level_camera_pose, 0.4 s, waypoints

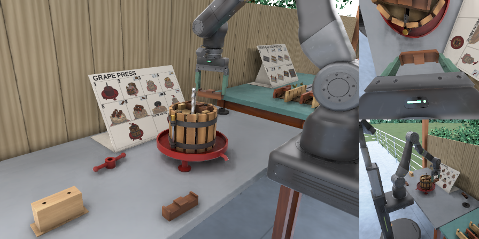R 123 226 976, 0 100 1, -86 0 52, 97. Base. Camera 440, 1 34 94, 100 -2 0
R531556494500600501414500552097 B500500500

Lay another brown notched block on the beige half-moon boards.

R517533472500600501422500562087
